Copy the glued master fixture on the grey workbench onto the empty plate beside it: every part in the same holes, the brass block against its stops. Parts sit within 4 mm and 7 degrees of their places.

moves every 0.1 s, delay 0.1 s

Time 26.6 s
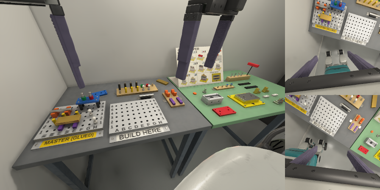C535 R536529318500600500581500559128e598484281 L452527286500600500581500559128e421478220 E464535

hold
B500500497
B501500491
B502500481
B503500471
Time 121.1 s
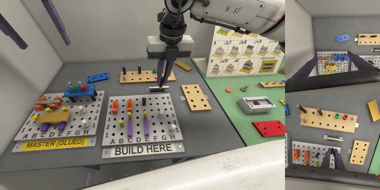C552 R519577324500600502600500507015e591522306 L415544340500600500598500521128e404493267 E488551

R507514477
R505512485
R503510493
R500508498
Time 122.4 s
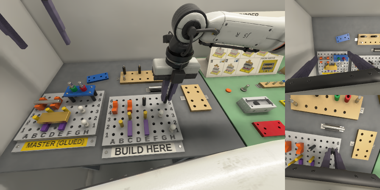C552 R523587313500600500600500507015e597527304 L415544340500600500598500521128e404493267 E488551

R500505500
R500504500
R500503500
R500501500
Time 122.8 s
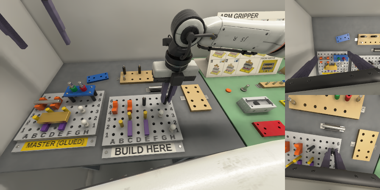C552 R523589313500600500600500507015e597528304 L415544340500600500598500521128e404493267 E488551

hold
hold
R500500500500500500510
R500500500500500500508
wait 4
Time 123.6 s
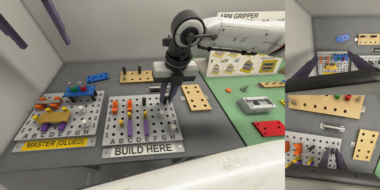C552 R523589313500600500600500507025e597528304 L415544340500600500598500521128e404493267 E488551

R500498500500500500504
R500494500
R500486500
R500476500
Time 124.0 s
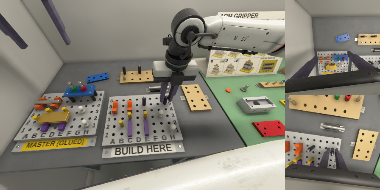C552 R523588313500600500600500507023e597528304 L415544340500600500598500521128e404493267 E488551

R497469503e494483501
R491469509501500500500e487482504
R483472517502500500500e481484507
R475477527502500500500
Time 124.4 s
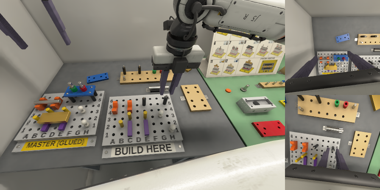C552 R521576315500600501600500507027e595522305 L415544340500600500598500521128e404493267 E488551

R468483534503500500500
R465489536504500500500
R465493537504500500500
R465496538504500500500
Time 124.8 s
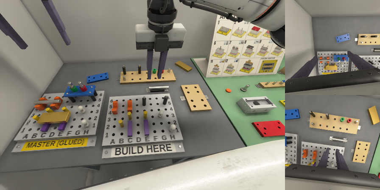C552 R508568328500600504600500507027e580517309 L415544340500600500598500521128e404493267 E488551

R464499539504500501500
R463502539504500501500
R464505538504500501500
R465507537504500501500
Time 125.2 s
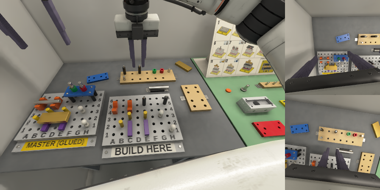C552 R492567345500600508600500507027e561516312 L415544340500600500598500521128e404493267 E488551

R467510536504500500500
R471513532504500500500
R477516526504500501500
R485518517504500501500
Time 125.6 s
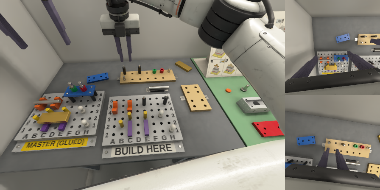C552 R478571360500599512600499507027e539518310 L415544340500600500598500521128e404493267 E488551

R492518510
R496514505
R499508502
R500504501
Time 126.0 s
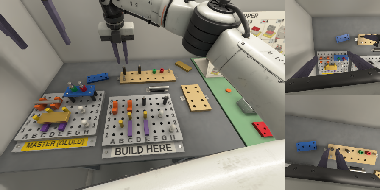C552 R474578365499599515600500507027e533521309 L415544340500600500598500521128e404493267 E488551

R500501501501500500500
R500500500
hold
hold
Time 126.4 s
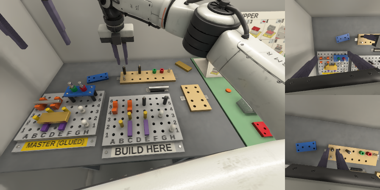C552 R473579365499599516600500507027e534522309 L415544340500600500598500521128e404493267 E488551

R500507500
R500515500
R500521500
R500523500
